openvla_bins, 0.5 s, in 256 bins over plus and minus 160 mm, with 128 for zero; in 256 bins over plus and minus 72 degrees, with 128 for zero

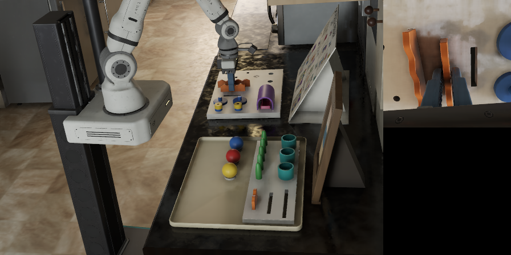R 147 -151 2113, 11 87 47, -17 48 -86, 12. Base. Camera 939, -11 -87 -48

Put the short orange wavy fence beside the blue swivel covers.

127 121 123 128 128 128 55 128 128 128
